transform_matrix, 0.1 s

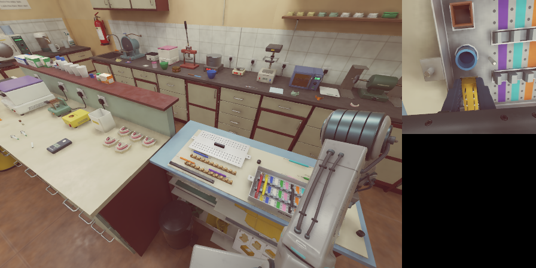R 441 -329 37, 0 1 -100, 31 95 1, 23. Base. Camera 7 165 725, 75 14 -64, 18 -98 0
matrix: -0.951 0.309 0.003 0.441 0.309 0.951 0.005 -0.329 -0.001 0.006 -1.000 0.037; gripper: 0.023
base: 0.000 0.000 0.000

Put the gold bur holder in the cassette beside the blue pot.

matrix: -0.951 0.309 0.003 0.441 0.309 0.951 0.005 -0.329 -0.002 0.006 -1.000 0.035; gripper: 0.000
